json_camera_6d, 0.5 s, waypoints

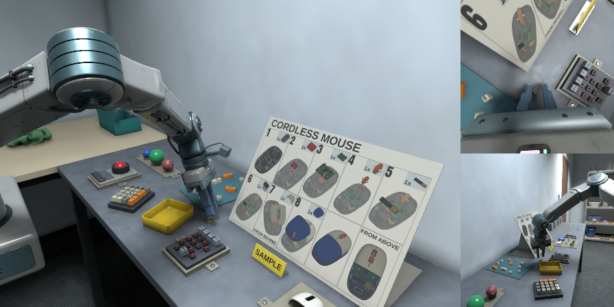R -50 145 865, 28 93 21, -22 28 -93, 21. Camera 505, -1 -93 -38
{"arm": {"position": [-0.050, 0.145, 0.865], "rotation": [0.933, -0.218, -0.287, -0.222, 0.280, -0.934], "gripper": 0.021}}

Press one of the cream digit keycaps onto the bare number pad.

{"arm": {"position": [-0.053, 0.141, 0.863], "rotation": [0.621, -0.270, -0.736, -0.702, 0.226, -0.675], "gripper": 0.021}}
